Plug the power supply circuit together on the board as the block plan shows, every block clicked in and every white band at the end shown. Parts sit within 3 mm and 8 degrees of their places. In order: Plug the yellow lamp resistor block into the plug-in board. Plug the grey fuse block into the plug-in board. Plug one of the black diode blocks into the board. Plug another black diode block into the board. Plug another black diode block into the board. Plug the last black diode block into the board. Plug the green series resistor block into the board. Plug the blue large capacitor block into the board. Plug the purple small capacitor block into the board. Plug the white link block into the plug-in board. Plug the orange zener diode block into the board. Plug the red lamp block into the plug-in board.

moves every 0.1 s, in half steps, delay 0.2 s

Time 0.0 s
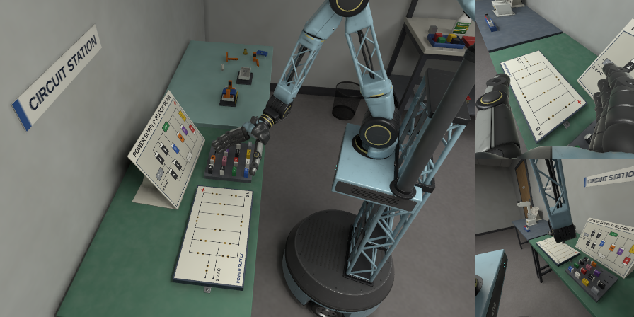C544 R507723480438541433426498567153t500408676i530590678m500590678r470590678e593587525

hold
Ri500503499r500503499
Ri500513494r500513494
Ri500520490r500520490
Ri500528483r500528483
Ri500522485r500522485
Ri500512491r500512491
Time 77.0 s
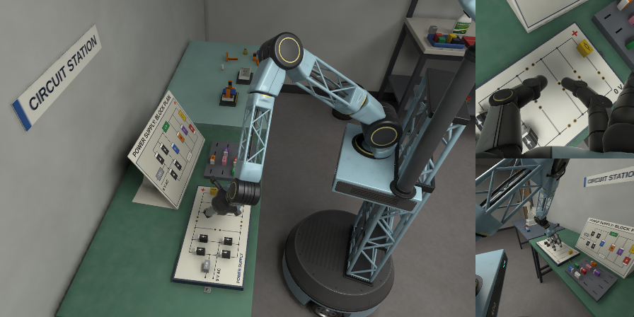C544 R490762453465583543574496567024t500475676i530623658m500522678r470625657e542628505

R521500588500540498500
R523502587500540498500
R522502585500540498500
R523502587500540498500
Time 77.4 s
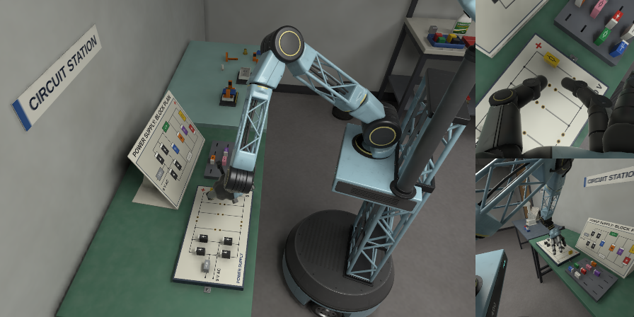C544 R495762471479584551590496543024t500475676i530623658m500522678r470625657e544626513

R521500588500540500500e512498549
R521502588500540500500
R523504587500540498500
R521508588500540498500
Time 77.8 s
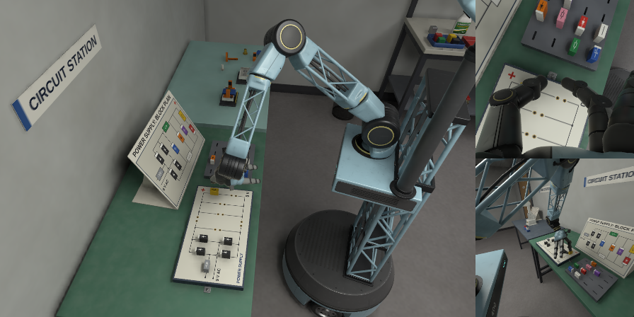C544 R500762489494584554599496516024t500475676i530623658m500522678r470625657e546625523

R520514584500536500500
R517518570500524500500
R514516550500512500500
R508510527
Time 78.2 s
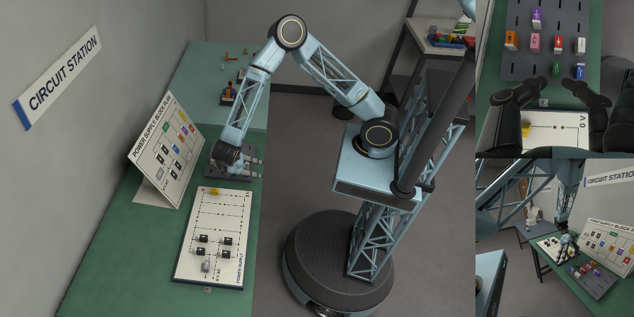C544 R505765507509584553599496489024t500475676i530623658m500522678r470625657e549624533

hold
hold
hold
R499510504501500498500
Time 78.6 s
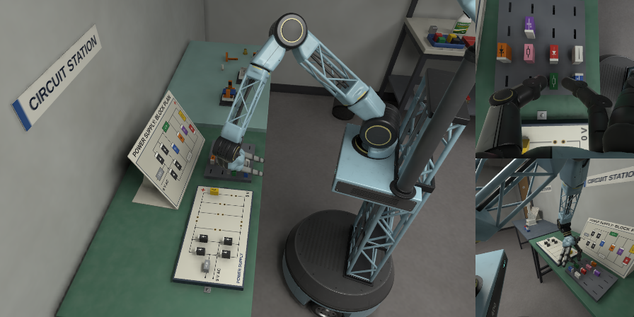C544 R506767512511584553599496486024t500475676i530623658m500522678r470625657e551624537

R499522506
R499530504
R500530502500498500500
R500526502
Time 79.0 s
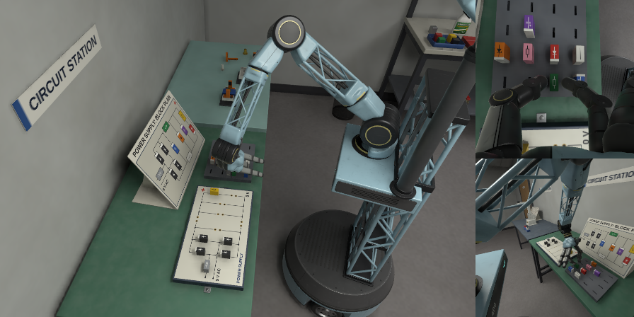C544 R506769512512584553599495486024t500475676i530623658m500522678r470625657e549626537

R499520502
R500510500
Re497508505
hold
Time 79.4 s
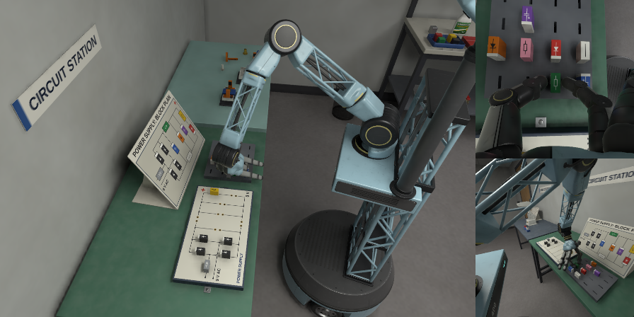C544 R506774513511584553599495487024t500475676i530623658m500522678r470625657e546630536

hold
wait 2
Rt500504500m500497500
Rt500505500m500496500
Rt500505500m500496500
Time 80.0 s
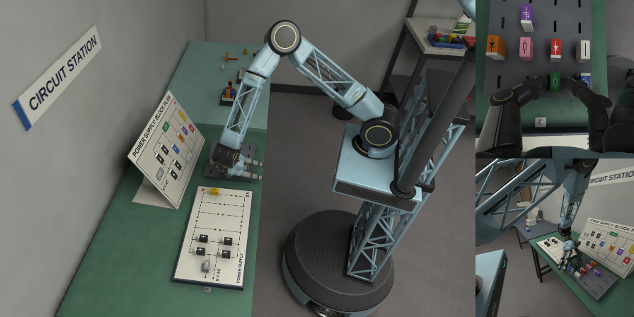C544 R506775513511584553599495487024t500475676i530623658m500522678r470625657e546630537

Rt500505500m500496500
Rt500506500m500499500
Rt500511496i500499500m500484494r500498502
Rt500521490i500496503m500467483r500495505
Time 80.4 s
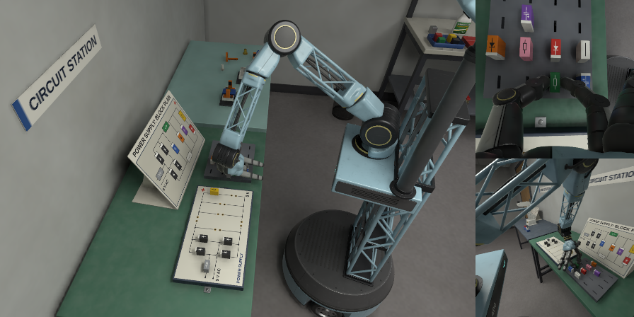C544 R506775513511584553599495487016t500480676i530623658m500519678r470625657e546630537

Rt500529483i500493506m500454471r500492506
R500490500t500528484i500493505m500455472r500492507
R500474500t500529485i500495504m500454472r500492506
R496450493t500528485i500495503r500492506
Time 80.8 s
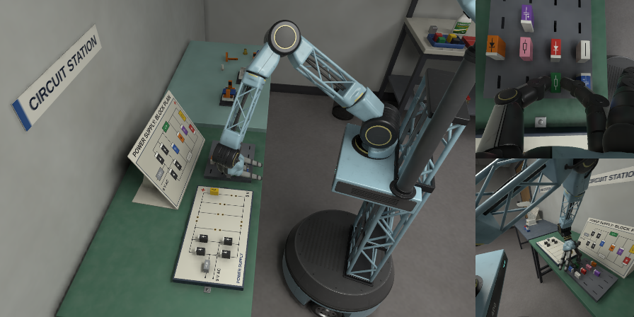C544 R506774513511584553599495487011t500483675i530615665m500517677r470618662e546630537

R491430478i500493504r500492506
R477430454i500495503r500492505
R464452428i500493504r500494504
R456478410i500493504r500497501
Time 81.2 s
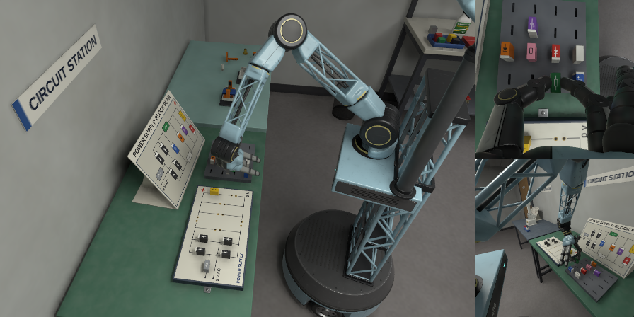C544 R505763510511584553599495487011t500483675i530607670m500517677r470610669e550625536

R454494402r500497502e456538445
R453498404502502500500i500495502r500497502
R453502404r500495502
R452504402i500497501r500498501
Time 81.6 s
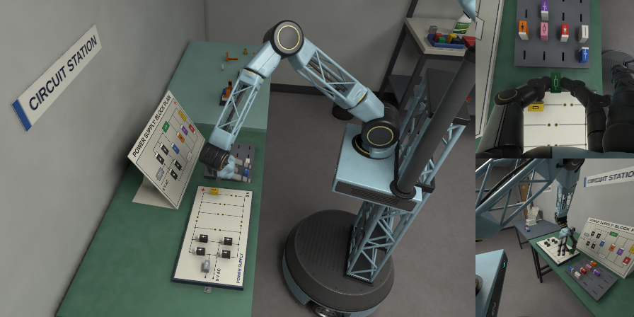C544 R496758491512584553599495487011t500483675i530601674m500517677r470605672e546627526

R455502404i500496502r500499500
R453502406r500497501
R453502404
R453504404
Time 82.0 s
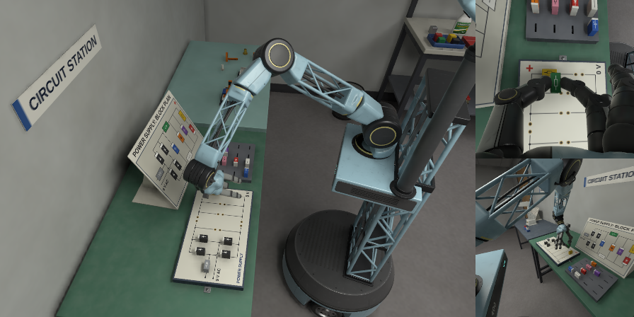C544 R486759471513583554599494485011t500483675i530596676m500517677r470601674e537636512

R455504404t500528486r500496501
R455506406499500502500
R455508408
R461508421
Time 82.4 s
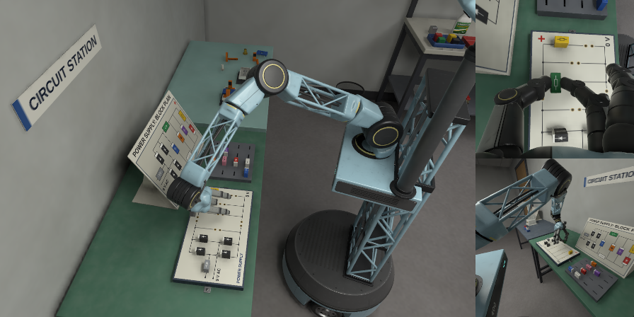C544 R476759451513583554599494485011t500483675i530594677m500517677r470595676e532647496

R472508441
R484506467
R493504489
R498500499500500500500
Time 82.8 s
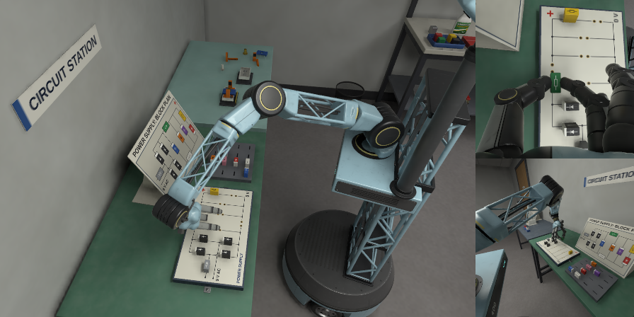C544 R468761436513584553599494485011t500483675i530594677m500517677r470594676e529658481

hold
hold
hold
Ri500516491r500512494
Ri500518490r500518490
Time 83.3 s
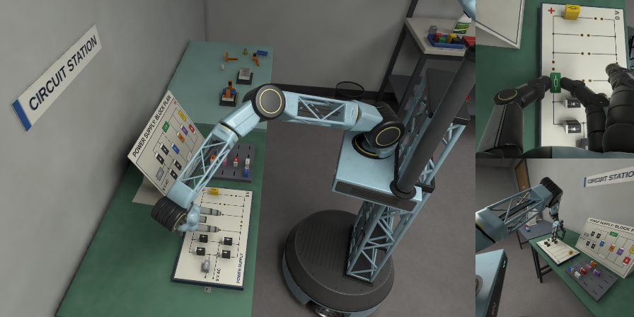C544 R468762435513584553599494485011t500483675i530594677m500517677r470594676e529659479

Ri500518489r500518490
Ri500517488r500517489
Ri500515488r500513491
Ri500511491r500511491
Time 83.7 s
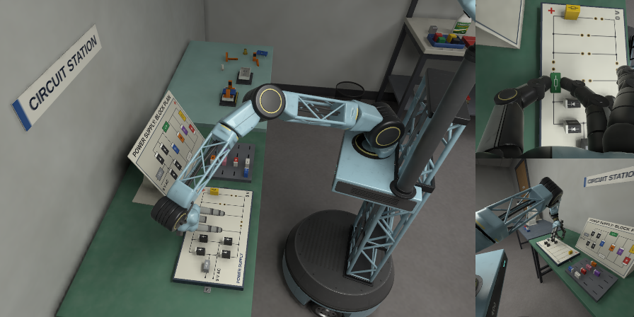C544 R468762435513584553599494485011t500483675i530611668m500517677r470610668e529659479

Rr500508494
hold
hold
R502502518
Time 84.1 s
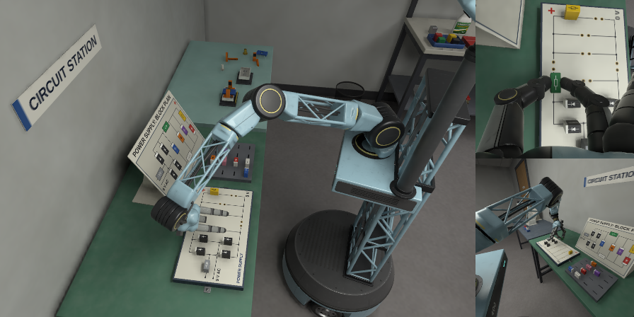C544 R468762435513584553599494485011t500483675i530626656m500517677r470624657e529659479

R504506534
R505510548
R507516548
R505522540
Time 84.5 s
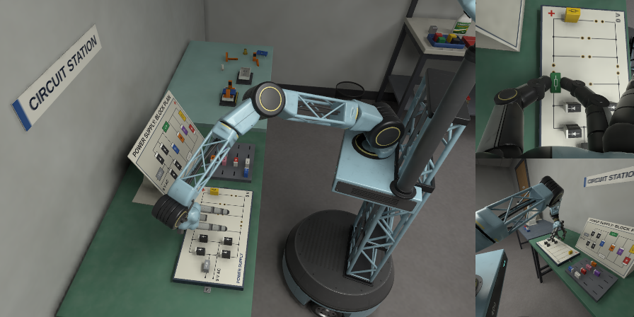C544 R468762439513583554599495485011t500483675i530626655m500517677r470626656e529658482

R504524526
R501524512
R501522504
R500522500
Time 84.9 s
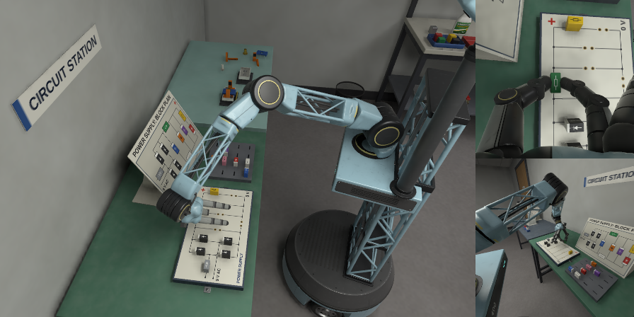C544 R469766447513584553599495485011t500483675i530626655m500517677r470626656e529657488

R500520500
R500520500
R500518500
R500520500
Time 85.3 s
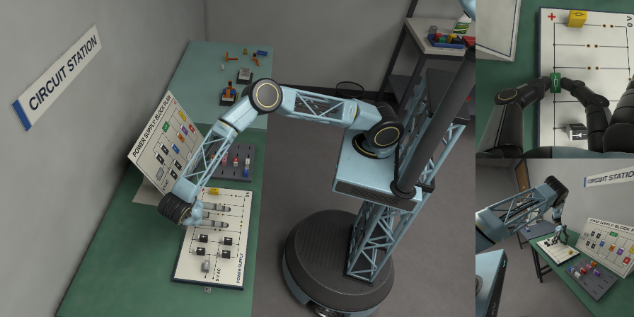C544 R469771447513583554599494485011t500483675i530626655m500517677r470626656e528659488

R500518500
R500518500
hold
R500510500
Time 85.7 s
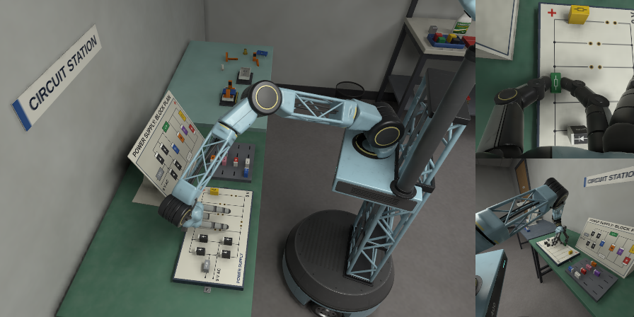C544 R469773447513583554599495485011t500484675i530626655m500517677r470626656e527661487

R500504500
R500498500
R500494500
Re500500508
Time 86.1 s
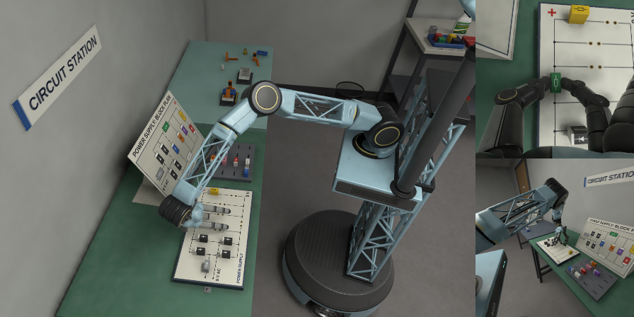C544 R469773447513583554599494485011t500484675i530626655m500517677r470626656e527661487

hold
R498494500
hold
Rt500522490m500464481
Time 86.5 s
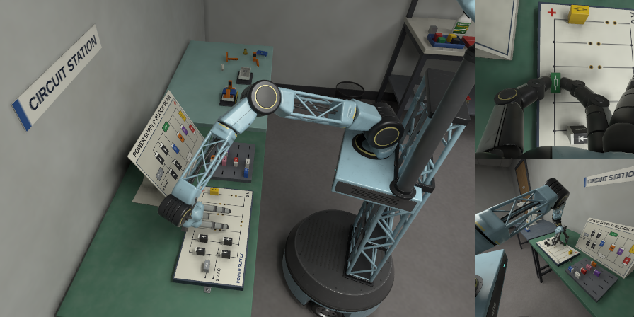C544 R469773447513584553599494485011t500483675i530626655m500517677r470626656e527661489

R500496500t500508497m500487495
R500498500t500499500m500499500
Rm500501500
R498500500t500499500
R500498500m500500499
R500492502t500497499m500501499
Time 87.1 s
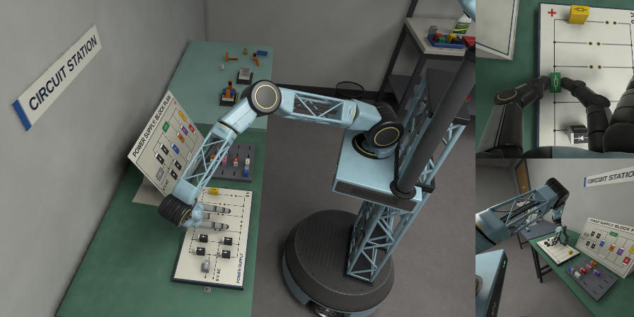C544 R469773447513584553599494485015t500481676i530626655m500519678r470626656e527661488

R500478502m500502499
R505462505
R523450525t500498500
R541448550t500497501i500499501m500500501r500499501
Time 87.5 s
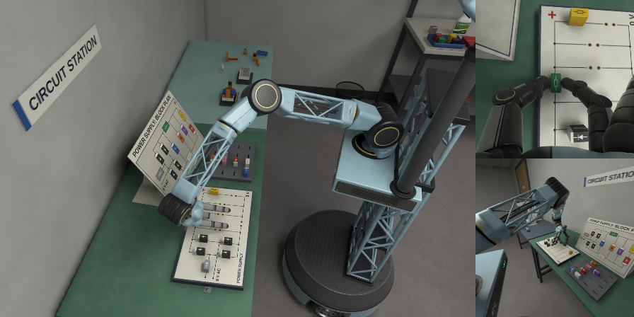C544 R469771447513584553599494485019t500479675i530626655m500521677r470626656e527660489

R556464573502500500500
R565484581
R569498584502502500500i500499501
R570500586502502500500t500499500
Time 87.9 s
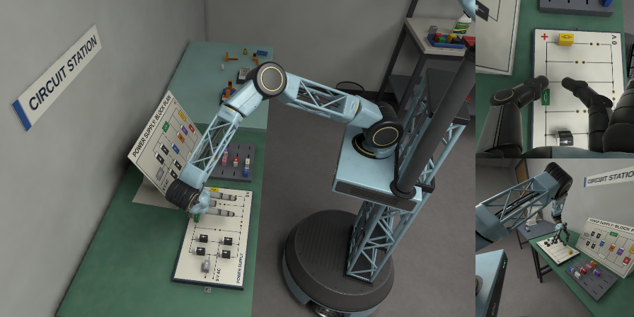C544 R476762456512583554599495485022t500477675i530626656m500522678r470625656e531647498

R570502586
R569502584
R570502586501500498500e533458562
R570500586502500500500e535460560
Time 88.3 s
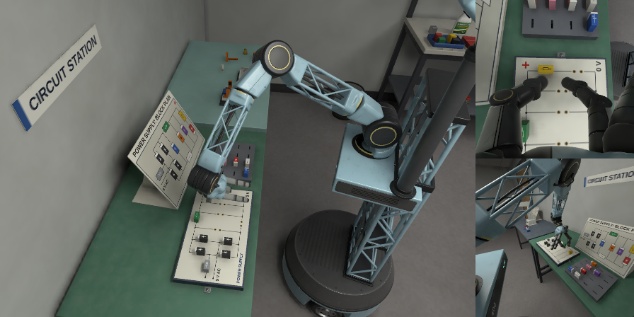C544 R491762474511583555599496486023t500476676i530625657m500522678r470625656e538636512

R568502587
R567504585
R567510583501502498500
R561516576
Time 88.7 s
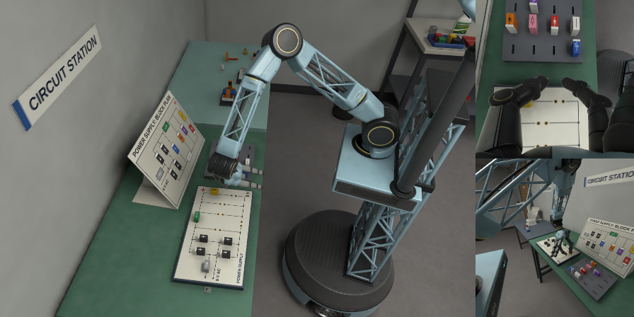C544 R505762492511582556599497486023t500476676i530625657m500522678r470625656e545626524

R547518559502500500500
R532516542
R517510521
hold
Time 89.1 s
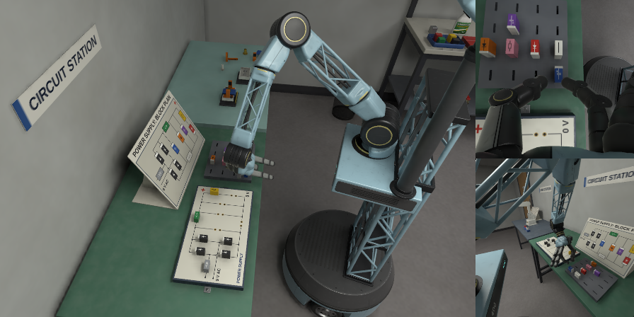C544 R518765507511582556599497486023t500476676i530625657m500522678r470625656e552621532

hold
hold
R501510504500500498500e492512508
R500520510501498498500e488520511
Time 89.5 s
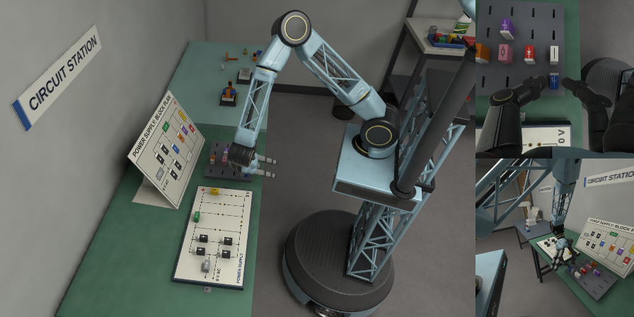C544 R520766510511582557599497486023t500476676i530625657m500522678r470625656e552620533

R500528510501498498500e485524506
R501530504
R500526500
R500520500
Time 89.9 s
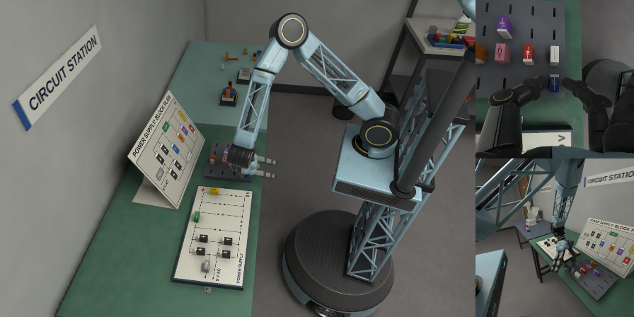C544 R520770511512581557599495486023t500476676i530625657m500522678r470625656e550624534

R500510500
hold
R500500500
hold
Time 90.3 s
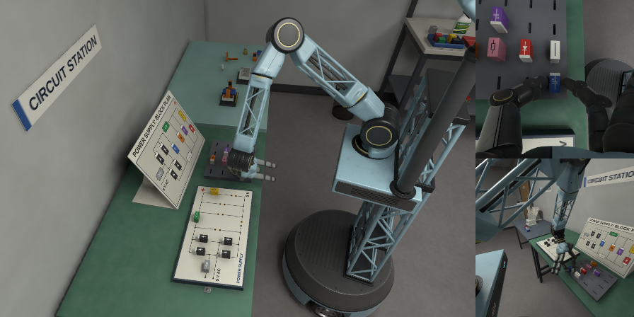C544 R520774511512581557599495486023t500476676i530625657m500522678r470625656e548627534

Rt500501500m500498500
R500500500t500504500m500495500
Rm500495500
Rt500504500m500495500
Rt500504500m500495500
Rt500505498m500491496r500499501
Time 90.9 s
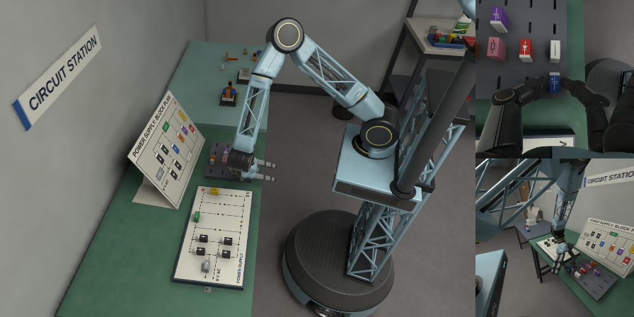C544 R520774511512581557599495486016t500479676i530625657m500518678r470625656e548627534

Rt500516493i500496503m500474487r500494505
Rt500527487i500493506m500459476r500493506
R500496500t500530485i500492506m500457473r500492506
R500480500i500492506m500456473r500492506
R500458498500498500500i500492506r500492506
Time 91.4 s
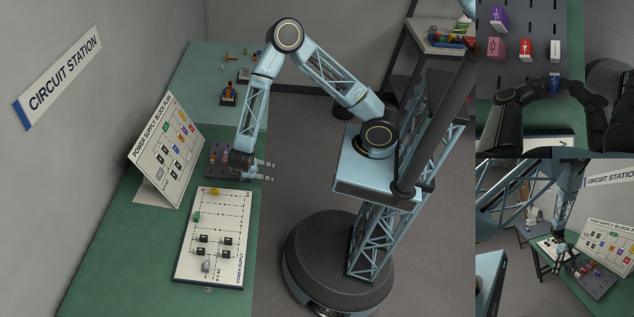C544 R520774511512581557599495486012t500481675i530621660m500515677r470621660e548627534

R499438486500494500500i500492505r500492505
R497430470500486500500i500492505r500492505
R493446452500474500500i500492505r500492505
R492468442500466498500i500492505r500492505e508480473
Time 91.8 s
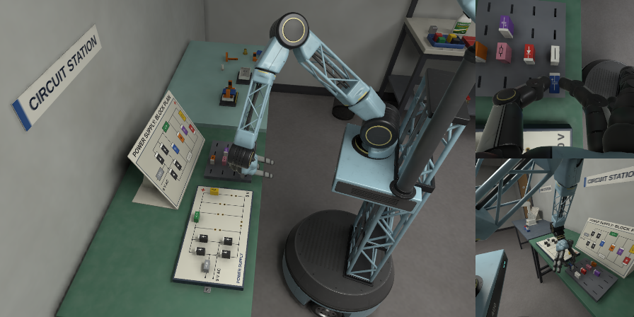C544 R520767510510581557599495488011t500481675i530612667m500515677r470611667e552621533

R491484436500462498500i500492505r500492505e497492470
R491492434500460500500i500493504r500491504e494496466
R492498432500460502500
R491500434500460500500
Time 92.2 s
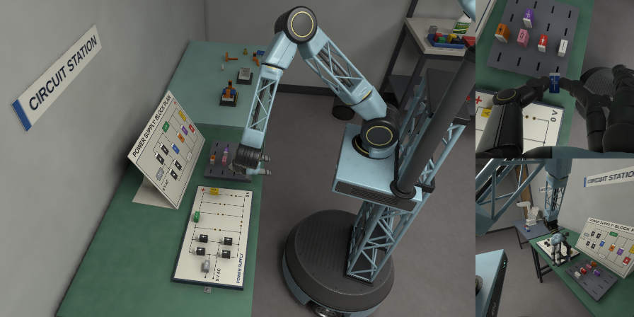C544 R518759499498582558599495511011t500481675i530602673m500515677r470602673e555615527

R489500435500460500500
R491500434498460500500
R491500436498460500500
R491500436498460500500
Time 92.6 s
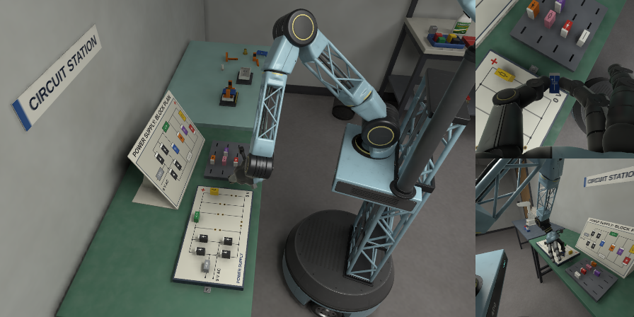C544 R515758485481581555592495539011t500481675i530598675m500515677r470595676e553615520

R491502436500460500500e493504481
R491502434500458500500
R489500437498460500500
R490500439499460502500
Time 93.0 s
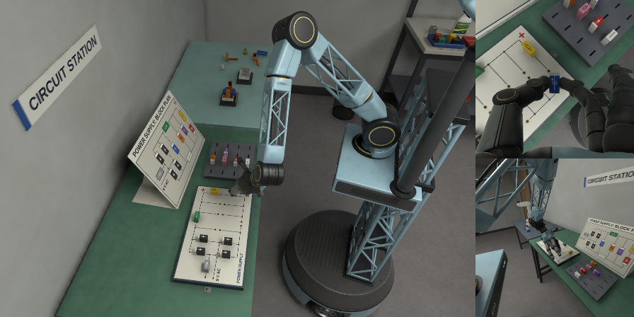C544 R513759471467582547577495564011t500481675i530598675m500515677r470595676e552616514

R489500437499460502500
R489502437500460500500
R491502436500460500500
R492504438498460500500e493508496
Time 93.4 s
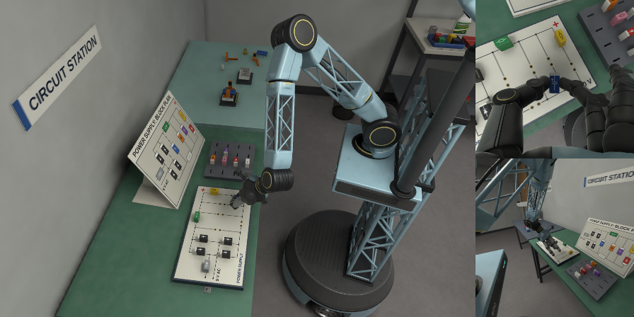C544 R510759458454581535555495583011t500481675i530598675m500515677r470595676e552616510

R490506439498460500500e490510500
R488506441498462500500e489510498
R489506445498470500500e490512492
R491506453498482500500
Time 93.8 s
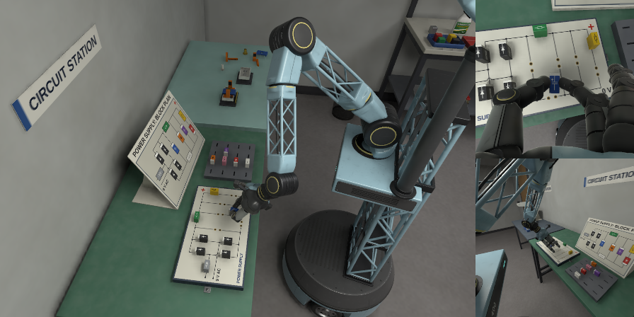C544 R508760444446582521529495596011t500481675i530598675m500515677r470595676e550618508

R494504473
hold
R500500500500500500500
R500500502
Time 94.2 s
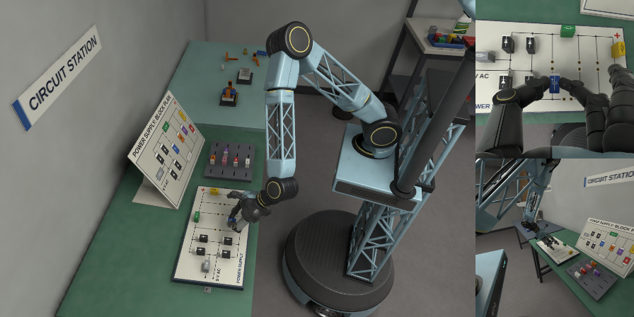C544 R506761434444582512515495599011t500481675i530598675m500515677r470595676e548620505

hold
Rt500529485i500508495r500508497
Ri500518489r500517491
Ri500518489r500518489
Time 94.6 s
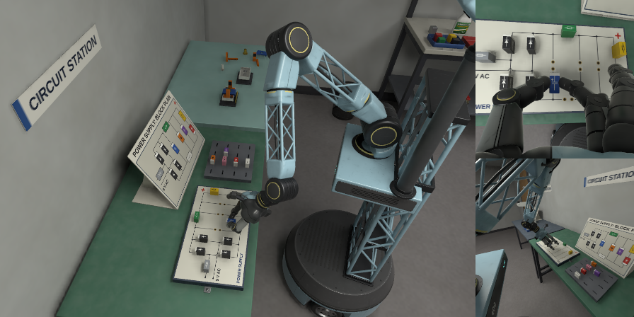C544 R506761434444582512515495599011t500481675i530598675m500515677r470595676e548620505

Ri500517488r500517488
Ri500514489r500515489
hold
Rr500507494
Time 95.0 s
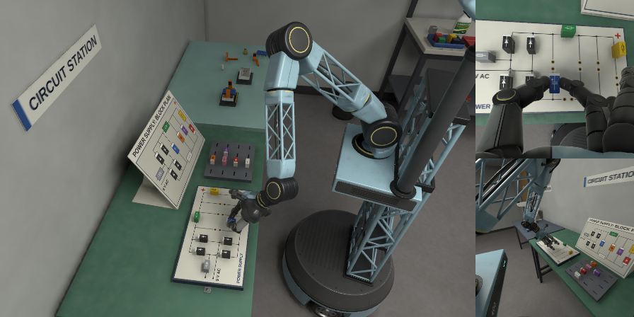C544 R506761434444582512515495599011t500481675i530616664m500515677r470613665e548620505

Rr500504497
hold
hold
R484502502
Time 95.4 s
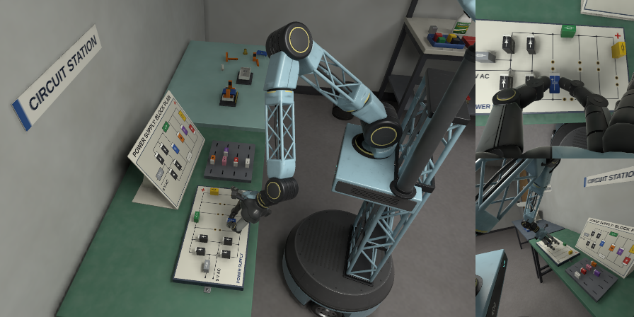C544 R506761434444582512515495599011t500481675i530626656m500515677r470626656e548620505

R466506504
R450512508500498500500
R446516507
R456522506
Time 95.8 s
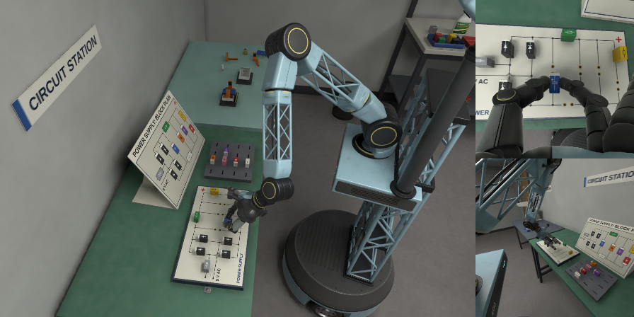C544 R501762435444582512515495599011t500481675i530626656m500515677r470626655e547621506

R470524503
R486524501
R496524501
R500522500
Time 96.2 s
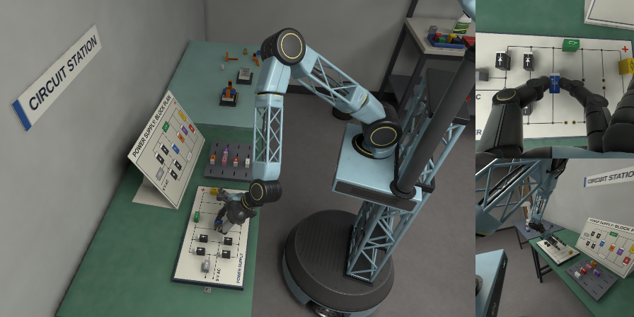C544 R493766436444582512514495599011t500481675i530626656m500515677r470626655e544626507

R500520500
R502520500
R502520500e487520505
R500520500e488518503
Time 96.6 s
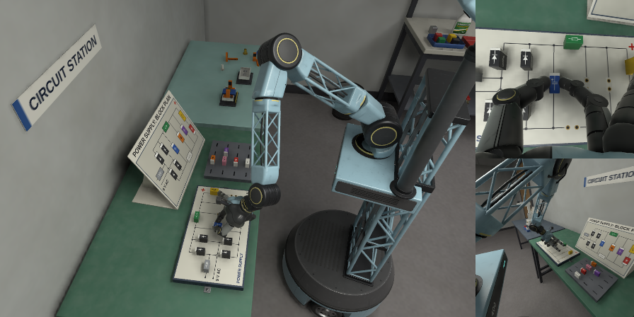C544 R493771436443582512514495599011t500481675i530626656m500515677r470626655e541629506

R500518502e490516500
R500518502
hold
R502510500
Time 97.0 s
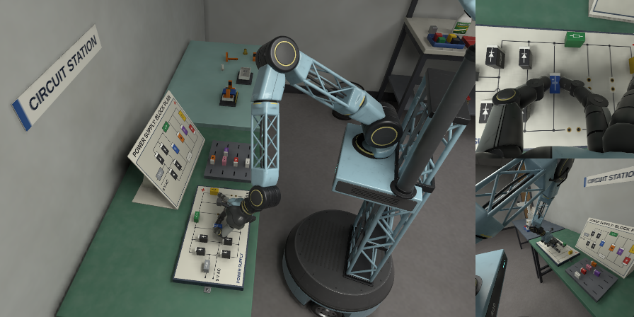C544 R493773436443581512514495599011t500482674i530626656m500516677r470626655e539632506

R502504500
R502498500
R500494500
hold
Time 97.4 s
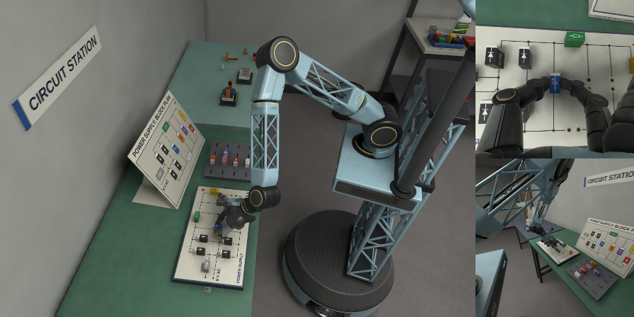C544 R493773436443581512514495599011t500482674i530626656m500516677r470626655e539632506

hold
R502496500t500515494m500476489
Rt500500499m500499500
R502498500t500499500m500501500
R500500500
R500498500t500500499
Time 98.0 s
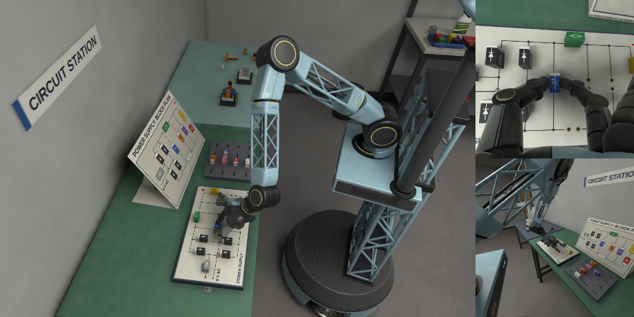C544 R493773436443582512514495599014t500480675i530626656m500517678r470626655e540632506

R500492502t500499499m500500499
R500476502t500497499m500501499
R502458508500498500500t500497500m500502499
R502450534500488500500
R504452567500476500500t500499501i500499501m500503500r500499501
